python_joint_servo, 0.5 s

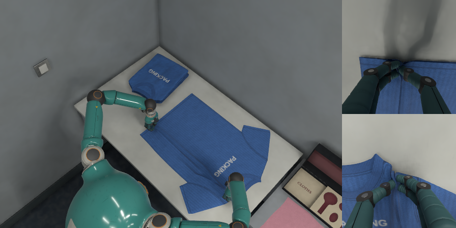R joints 105 80 -93 101 95 -69 -136, 512 -314 18, 0 0 -100, -100 1 0, 0, tips 0 -15 145, 12 1 147, -12 3 146. L joints 111 78 -100 100 -83 66 43, 522 302 18, 1 0 -100, 100 -1 1, 0, tips 0 7 145, 12 -5 146, -12 -6 146. Torso joints 393. Base. Camera -171 -560 1801, 39 40 -83, 71 -71 0
right.servo_j([1.839, 1.400, -1.617, 1.768, 1.664, -1.208, -2.382])
right.gripper.move(0.000)
right.move_thumb(0.000, -0.015, 0.145)
right.move_index(0.012, 0.001, 0.147)
right.move_middle(-0.012, 0.003, 0.146)
left.servo_j([1.937, 1.355, -1.739, 1.740, -1.443, 1.156, 0.749])
left.gripper.move(0.000)
left.move_thumb(0.000, 0.007, 0.145)
left.move_index(0.012, -0.005, 0.146)
left.move_middle(-0.012, -0.006, 0.146)
torso.move(0.393)
base.move(0.000, 0.000, 0.000)

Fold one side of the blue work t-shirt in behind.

right.servo_j([1.858, 1.418, -1.601, 1.781, 1.681, -1.243, -2.386])
right.move_thumb(0.000, 0.016, 0.128)
right.move_index(0.012, -0.024, 0.132)
right.move_middle(-0.012, -0.019, 0.133)
left.servo_j([1.959, 1.374, -1.727, 1.753, -1.427, 1.190, 0.746])
left.move_thumb(0.000, -0.024, 0.126)
left.move_index(0.012, 0.017, 0.133)
left.move_middle(-0.012, 0.018, 0.133)
